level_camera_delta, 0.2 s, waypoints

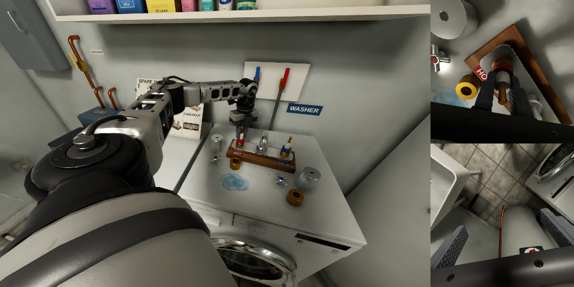R 439 54 -155, 0 100 0, -58 0 82, 110. L 119 371 542, 0 100 0, 93 0 37, 21. Base. Head 55 38. Camera 474, 0 61 79, 100 0 0

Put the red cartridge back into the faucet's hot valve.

R500500500 L500501500500500500479 B500500500
